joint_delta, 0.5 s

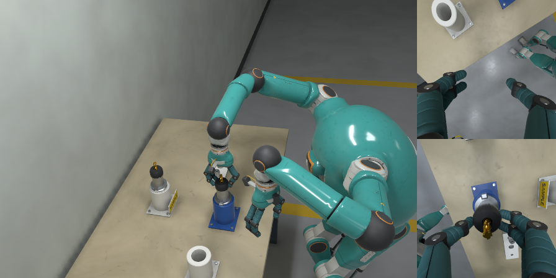R joints 142 28 -99 69 124 -84 91, 511 68 188, 0 -1 -100, 90 -44 0, 40, tips 0 -29 145, 12 30 146, -12 27 146. L joints 132 99 -77 110 -63 108 -100, 405 345 272, 0 0 -100, -80 -60 0, 70, tips 0 44 146, 12 -43 147, -12 -43 147. Torso joints 402. Base. Camera 553 1118 1163, -1 -80 -60, -100 6 -7

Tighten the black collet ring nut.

R501497497495502502527485t500529489i500476493m500480494 L500500500499500500499501t500500500i500500500m500500500 B500500500
